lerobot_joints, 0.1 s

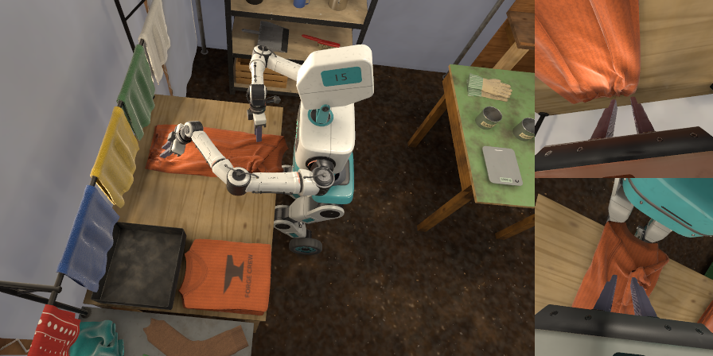R joints 87 28 -70 123 101 -99 80, 310 -47 936, -5 14 -99, -27 95 15, 32. L joints 95 13 -97 64 -114 64 -121, 719 72 909, 61 0 -79, -1 100 0, 32. Torso joints 281. Base. Camera 264 866 2304, -1 -46 -89, -99 -9 6
{"right_j1.pos": 87.5, "right_j2.pos": 27.8, "right_j3.pos": -69.6, "right_j4.pos": 122.8, "right_j5.pos": 100.7, "right_j6.pos": -98.9, "right_j7.pos": 80.5, "right_grip.pos": 25, "left_j1.pos": 94.9, "left_j2.pos": 12.7, "left_j3.pos": -97.1, "left_j4.pos": 63.6, "left_j5.pos": -114.5, "left_j6.pos": 64.4, "left_j7.pos": -121.0, "left_grip.pos": 25, "t1.pos": 280.8, "forward.pos": 0.0, "left.pos": 0.0, "turn_left.pos": 0.0}

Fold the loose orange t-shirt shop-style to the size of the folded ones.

{"right_j1.pos": 87.8, "right_j2.pos": 24.6, "right_j3.pos": -70.5, "right_j4.pos": 120.2, "right_j5.pos": 100.5, "right_j6.pos": -100.0, "right_j7.pos": 75.7, "right_grip.pos": 25, "left_j1.pos": 94.9, "left_j2.pos": 12.7, "left_j3.pos": -97.1, "left_j4.pos": 63.6, "left_j5.pos": -114.5, "left_j6.pos": 64.4, "left_j7.pos": -121.0, "left_grip.pos": 25, "t1.pos": 280.8, "forward.pos": 0.0, "left.pos": 0.0, "turn_left.pos": 0.0}
